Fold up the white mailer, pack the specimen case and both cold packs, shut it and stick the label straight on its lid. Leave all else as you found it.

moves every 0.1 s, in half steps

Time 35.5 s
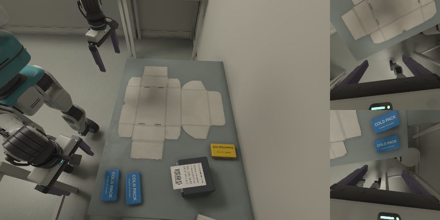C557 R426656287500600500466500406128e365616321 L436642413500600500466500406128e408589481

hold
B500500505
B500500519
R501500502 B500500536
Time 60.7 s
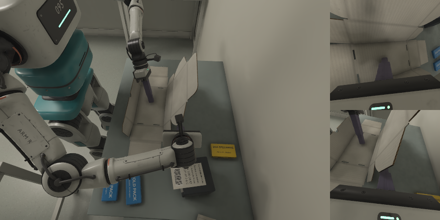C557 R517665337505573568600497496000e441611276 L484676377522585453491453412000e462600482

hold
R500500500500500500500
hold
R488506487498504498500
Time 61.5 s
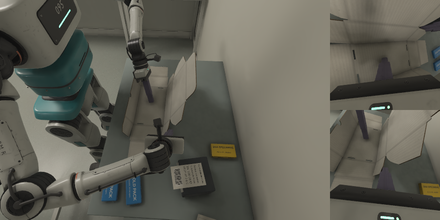C557 R506666330520575563598486487000e424610265 L484676377521585453491453412000e462600482

R433504510493508477500
R439502529497508474500
R451500550499508478500
R469504564496506482500
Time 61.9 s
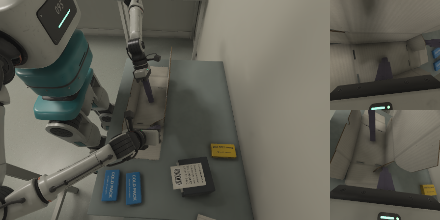C557 R493667338537572558593468481000e408604256 L484676377522585453491453412000e462600482

R484510568490506483500
R500516566486506487500
R519518562483506494500
R532518549484506498500
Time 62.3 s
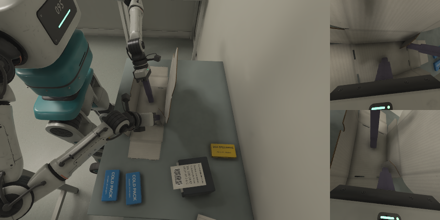C557 R494670352545575549589458481000e410615264 L484676377522585453491453412000e462600481

R537510528488504499500
R508498497488502499500
R465486460484504500500
R453482427480506500500
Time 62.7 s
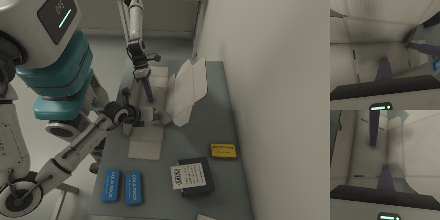C557 R494669350547579540588456482000e413618267 L484676377521585452491453412000e462600482

R477484408478506501500
R473480421478502517500
R440468453477498541500
R412458474474496557500
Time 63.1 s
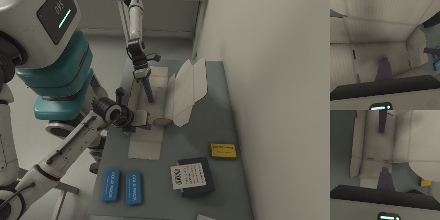C557 R482662334531592523595471488000e413608260 L484676377522585453491453412000e462600482

R403454481473496564500
R400464488473496564500e589498536
R395480498473494564500e589488536
R394490504480496549500e560474517
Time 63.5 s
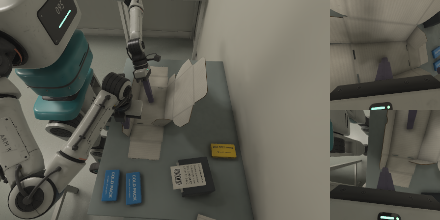C557 R460656333487599504599513493000e431607266 L484676377521585453491453412000e462600482

R396498508489498523500e517464490
R422526523e503486494
R465560546
R508560535
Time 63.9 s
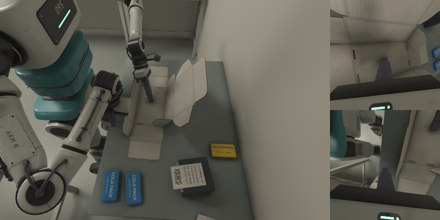C557 R447664339481598501598519493000e434605267 L484676377522585453491453412000e462600482

R536534494
R553514470502502496500
R563504470501502490500
R567502488502500484500
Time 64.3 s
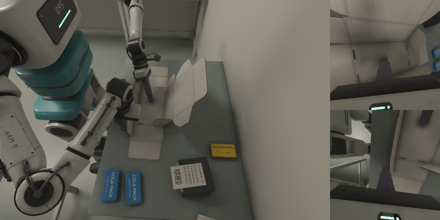C557 R456667335484599501598516492000e434605267 L484676377522585453491453412000e462600482

R569500504507500477500
R561500523513502474500
R551500540515502476500
R541504554518500482500
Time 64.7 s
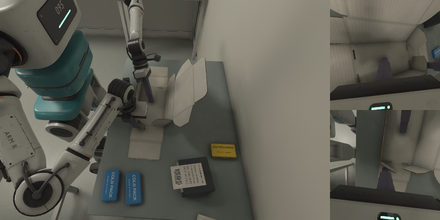C557 R470667340503599511600498492000e433605266 L484676377522585453491453412000e462600482

R529510559521500488500
R509516561519500494500
R491520563514500498500
R478518551508500499500
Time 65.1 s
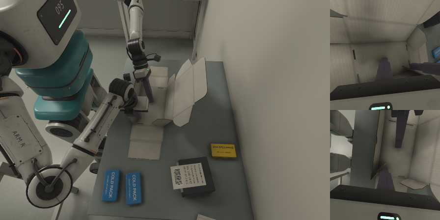C557 R471670354507597523600495492000e434610270 L484676377521585453491453412000e462600482

R474510535
R496498498500500500500
R531486456494500501500
R535482421487500506500
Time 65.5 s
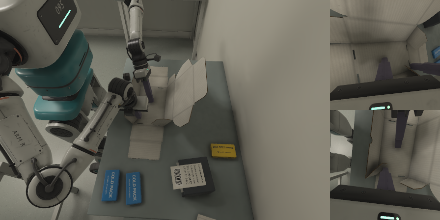C557 R473669350507598520600495492000e434610270 L484676377521585453491453412000e462600482

R509482406479500511540
R507472425481500508540
R529456458491500505540
R541446489496500502540
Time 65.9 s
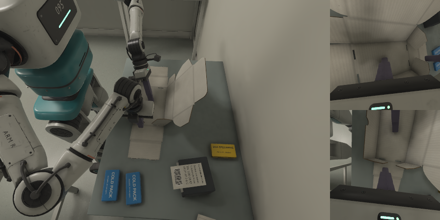C557 R477661336502599510600499492008e435603266 L484676377522585453491453412000e462600482

R536442514498500502540
R526456529498500502540
R514480537498500500534
R505498530
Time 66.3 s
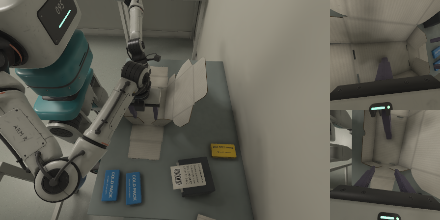C557 R481653343501600509600500492074e444602272 L484676377521585453491453412000e462600482

hold
R502502502
hold
hold
R502500500500500502540
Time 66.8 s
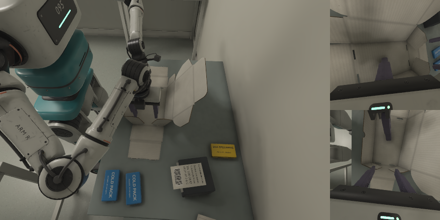C557 R481653344501600509600500492074e445602274 L484676377521585453491453412000e462600482

R502500500500500502540
R502500500500500500540
R502502500500500500540
R502502500500500500530
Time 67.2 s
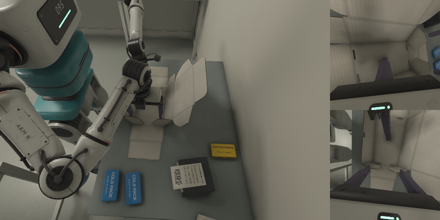C557 R482653344501600509600500492114e445602274 L484676377521585453491453412000e462600482

hold
hold
hold
R502504500
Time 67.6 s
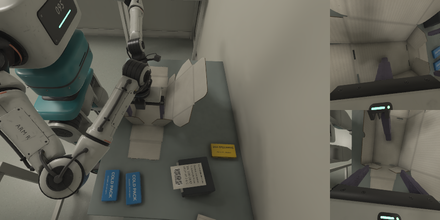C557 R482653344501600509600500492119e445602274 L484676377521585453491453412000e462600482

R508514497
R511524495
R508522497
R502516500500500500460
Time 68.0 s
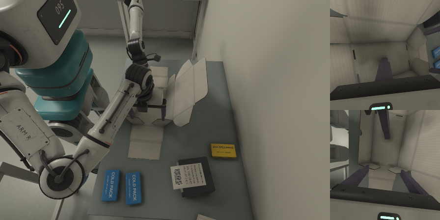C557 R483657343501600509600499492119e445603274 L484676377522585453491453412000e462600482

R494514503500500502460
R489516505500500504460
R491518505
R495518505500500502460
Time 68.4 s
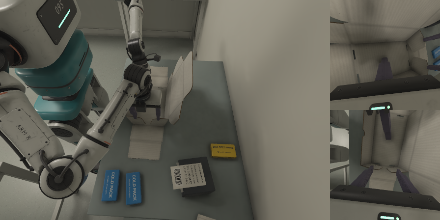C557 R482658344501600509600500492076e444604274 L484676377522585453491453412000e462600481

R498518504500500502467
R500516504
R500514502
R500520502
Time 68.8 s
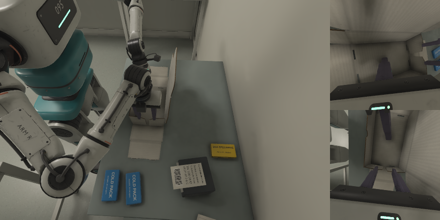C557 R482659344501600509600499492052e444605274 L484676377522585453491453412000e462600481

R500526504
R499530506
R498532504
hold
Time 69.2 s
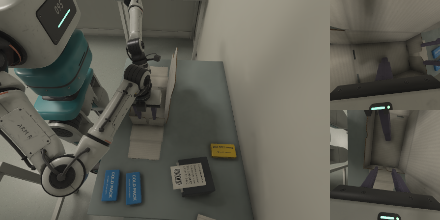C557 R482659345502600509600498492052e445605275 L484676377522585452491453412000e462600481

hold
hold
hold
L501486508
L500452514
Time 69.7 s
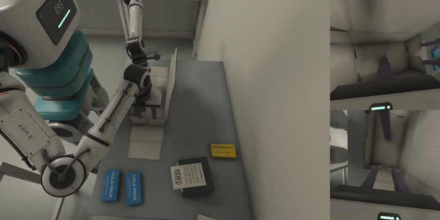C557 R482659345502600509600498492052e445605275 L484673378522586453491454412000e462599482

L491414527505500505500
L479396543511498511500
L457412563523496523500
L439440584534496534500
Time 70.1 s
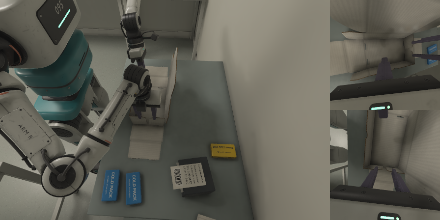C557 R482659345502600509600498492052e445605275 L477653390512593464498464407000e464586488

L433470602539496538500e500442516
L434496608541494538500e496458517
L431528597542494535500e504492496
L432552574542494533500e514514480
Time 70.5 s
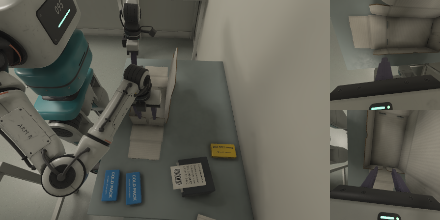C557 R482659345502600509600498492052e445605275 L463653409491599489507490401000e463578490

L451566532527496523500e518526466
L480564498511498509500e513532472
L516544502
L547522521
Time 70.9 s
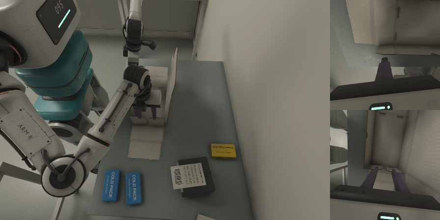C557 R482659345502600509600498492052e445605275 L459666414481598501509503401000e466584485

L563508523499500494500
L568502510498500486500
L570502494494500481500
L566502478488500479500
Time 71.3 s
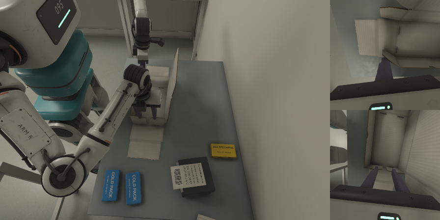C557 R482659346503600509600498491052e445605275 L473666415491600498509499400000e464582488

L554502459481498478500
L540502445480498480500
L523506439480498488500
L508514435479500494500
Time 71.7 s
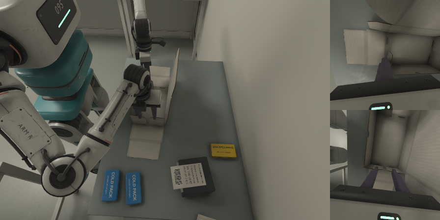C557 R482659346503600509600498491052e445605275 L480667403503599483510483402000e464585487

L491520437482500498500
L474520447488500501500
L467514460494500501500
L476508481
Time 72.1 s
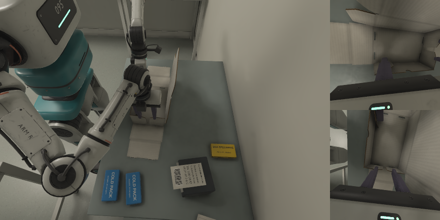C557 R482659346503600509600498491052e445605275 L475670394503597476509476403000e465590483

L514496514502500500500
R498528496 L550486549508500501500e496468521
L547482577519500504500
L528482587521498508500
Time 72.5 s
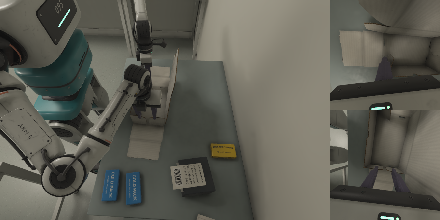C557 R482659346502600509600498492052e444605275 L481667405502599485510485402000e465585486

L542474566493486511500
L569462536461472513500
L579458525445466514500
L583460520444466517500
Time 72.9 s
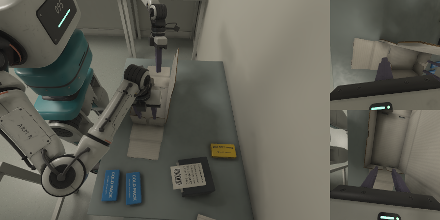C557 R482659346502600509600498492052e444605275 L495659414498590457532460414000e454583500

L590472512446468520500
L595486503448472522500
L596500493468474522500
L586516482490478517500
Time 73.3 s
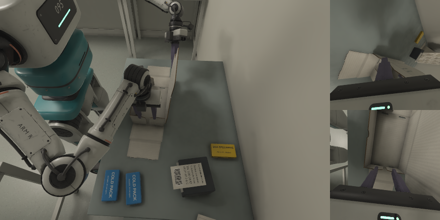C557 R482659346502600509600498492052e444605275 L515656414497573432555444438000e453590499

L550542464499488510500
L509564459
L475554489505496491500e482506518
L452528522508492483500e447486565
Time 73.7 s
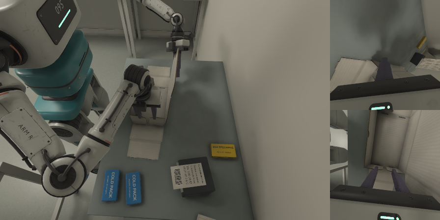C557 R482659346502600509600499492052e444605275 L517666409499573432558445440000e456595493

L435510528507490477500e432480576
L427506513505490475500e431476568
L432504490503490475500
L438502471501492476500
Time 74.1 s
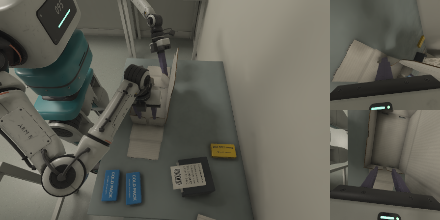C557 R482659346502600509600499492052e445605275 L500667412522574437551436443000e443590508

L452502451499494478500
L469504441502496482500e495538491
L486512435506494485500e505562473
L508520433515492488500e528566450
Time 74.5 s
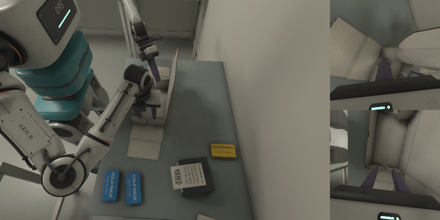C557 R482659346502600509600499492052e445605275 L494668401533572439545431443000e441597506

L525520439519494492500e545554436
L533514456516494496500
L515504488514496498500
L480490535516496496500
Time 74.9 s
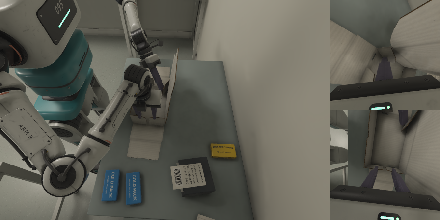C557 R482659346502600509600499492052e445605275 L497670393539578451544437436000e448605496

L468482572520494496500
L487484592520494498500
L497488599524504501500
L488488602533520506500
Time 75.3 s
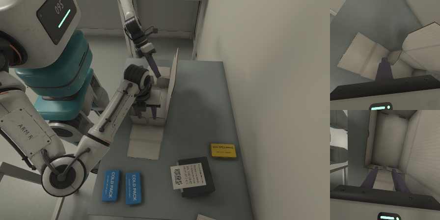C557 R482659346502600509600499492052e445605275 L493666413540585465543449425000e442597505

L482490603540536513500
L488500606547550523500
L496506605550558528500
L500512603548562533500
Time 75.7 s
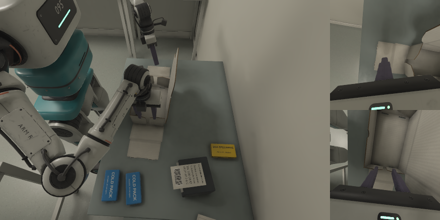C557 R482659346502600509600498492052e445605275 L490665436516598486514484402000e442586510

L502522586538554532500
L502538554523534523500
L503540526512518513500
L501524510
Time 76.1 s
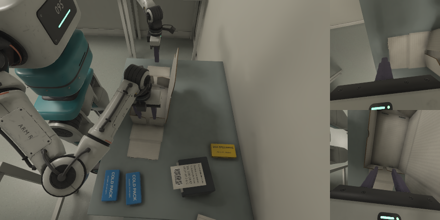C557 R482659346502600509600499492052e445605275 L490672447499600499492499400000e447585506

hold
hold
hold
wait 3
L506504497
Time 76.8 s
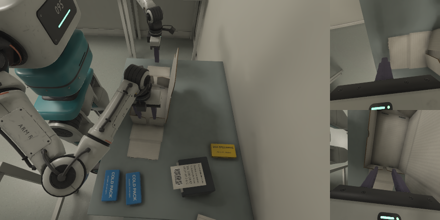C557 R482659346502600509600498492052e445605275 L490672447500600500492500400000e447586506

hold
hold
hold
L494498487500476498540
L487496471498450498540
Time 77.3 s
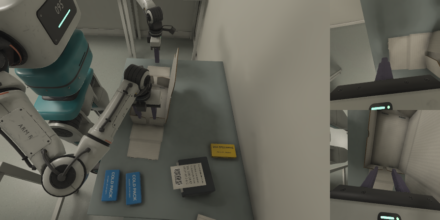C557 R482659346502600509600499492052e445605275 L490672446500600499499499400000e447586505

L481494458494428499540e504504496
L474492449492410499540e505506493
L471492445492402499533
L471492445490400499500
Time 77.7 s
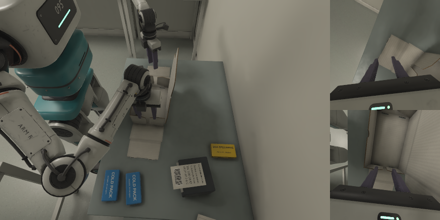C557 R482659346502600509600498492052e445605275 L484670436504600496559494419052e448588504

L475492443488400501500
L475494441488404503500
L476498428490420503500
L478500418492444503500
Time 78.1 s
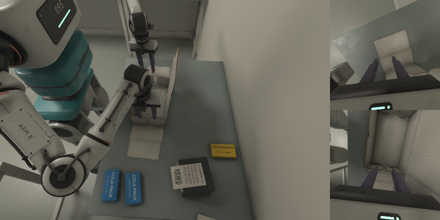C557 R482659346502600509600498492052e445605275 L478669422508599492597491476052e451594499

L487502421496470502500
L494502434
L499502442
L499502442e531508452
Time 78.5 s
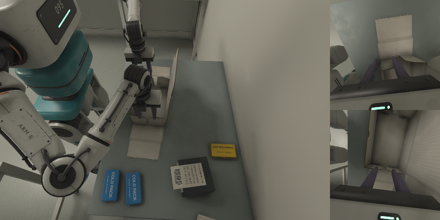C557 R482659346502600509600498492052e445605275 L475669406508599491599491489052e459600487

L496502446
L495502454498500500490
L494502466
L493502477500500500480
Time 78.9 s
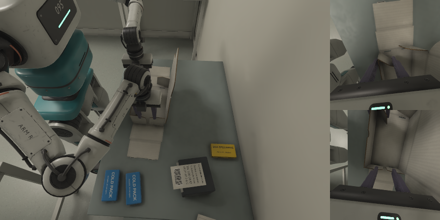C557 R482659346502600509600499492052e445605275 L474669397508599490599491490051e464601478

L492502483
L494502487500500500490
L491504491
L495502491498500500491
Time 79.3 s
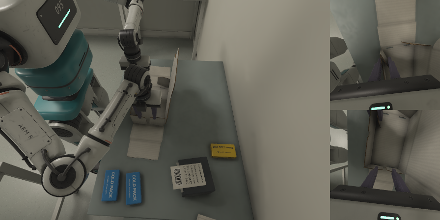C557 R482659346502600509600498492052e445605275 L472669394508599491599491489022e465602475

L495502495
L502502498500500500538
hold
hold
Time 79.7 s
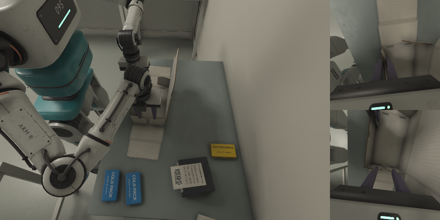C557 R482659346502600509600498492052e445605275 L471669393508599491599491489014e465603475

hold
hold
hold
hold
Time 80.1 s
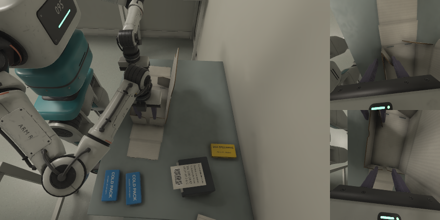C557 R482659346502600509600499492052e445605275 L471669393508599491599491489052e465603475

hold
L504502500
L509500509
L516500520
L520500534
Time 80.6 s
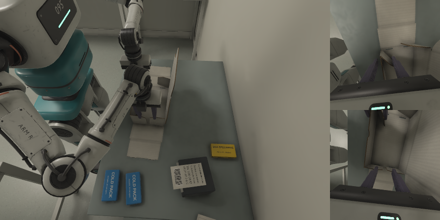C557 R482659346502600509600499492052e445605275 L472669395508599491599491489052e464602477

L521500546
L517500556
L514502567
L518500584500506500500
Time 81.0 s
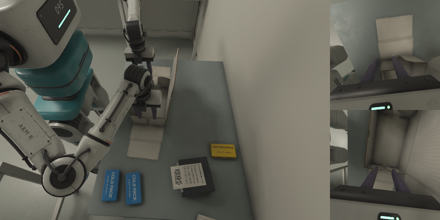C557 R482659346502600509600499492052e445605275 L476668408508599491599491489052e459599488

L525498594502516500460
L530498581508546499460
L531502561512576499460
L534504550512588499500
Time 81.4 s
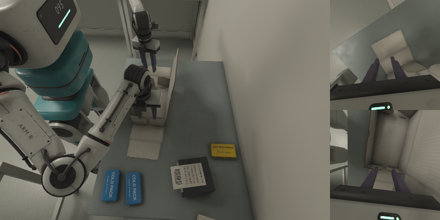C557 R482659346502600509600499492052e445605275 L481668425507599492590491457043e451592500

L534504550512590499460
L536504550510590501478
L538506548510590501500
L536508548508592503500
